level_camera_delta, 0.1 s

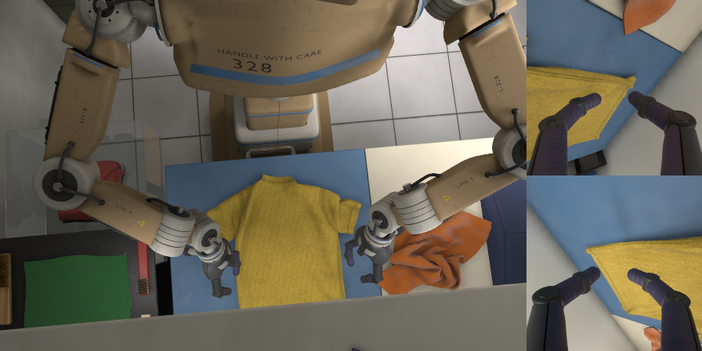R -73 1058 -120, 23 83 -51, 34 42 84, 32, tips 0 -25 146, 0 24 146. L 228 1059 -95, -11 83 -55, 53 -42 -74, 31, tips 0 25 146, 0 -23 146. Base. Camera 1972, 0 99 12, 100 0 0

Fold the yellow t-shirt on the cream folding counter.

R486503529510510499501t500499500i500501500 L503503529509488504502t500501500i500499500 B500500500
